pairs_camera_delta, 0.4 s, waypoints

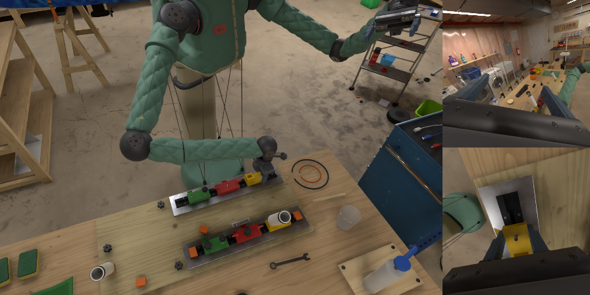R 184 130 1292, 1 65 76, 34 72 -61, 46. L 516 -347 865, -53 69 -48, -75 -11 66, 110. Base. Camera 1124, -1 -64 -76

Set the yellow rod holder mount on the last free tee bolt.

R: position x=+0 y=+0 z=+1 rotation rx=+0.0 ry=-0.1 rz=-0.3 grip=+14 | L: position x=+0 y=+0 z=+0 rotation rx=-0.1 ry=+0.0 rz=+0.0 | base forward=+0 left=+0 turn_left=+0.0
